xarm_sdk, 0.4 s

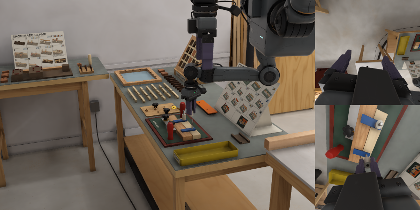R 314 -283 130, 0 0 -100, -71 -70 0, 19. L 371 466 593, 0 0 -100, 0 -100 0, 94. Base. Camera 540 1539 883, -3 -93 -36, -100 4 -2
right.set_servo_cartesian([314.2, -282.7, 130.0, 179.8, 0.2, -45.5])
right.set_gripper_position(176)
left.set_servo_cartesian([370.9, 466.0, 593.2, -180.0, 0.0, 0.0])
left.set_gripper_position(850)
base.move(0.0, 0.0, 0.0)

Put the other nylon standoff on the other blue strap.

right.set_servo_cartesian([310.7, -269.1, 124.4, 179.8, 0.2, -45.5])
right.set_gripper_position(0)
left.set_servo_cartesian([370.9, 466.0, 593.4, -180.0, 0.0, 0.0])
base.move(0.0, 0.1, 0.0)
